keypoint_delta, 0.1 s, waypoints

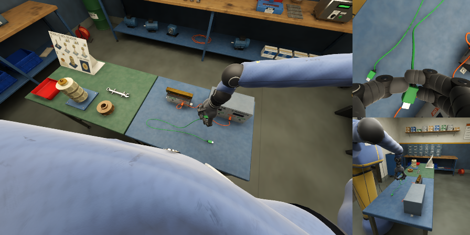R 170 687 343, -13 99 5, -25 -8 96, 1, tips 0 -15 157, 15 -1 156, -15 18 161. Base. Camera 863, 0 89 45, 100 0 0

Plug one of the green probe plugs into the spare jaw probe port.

R404481541497499506487497490t500508496i500499499m500487494 B500500500
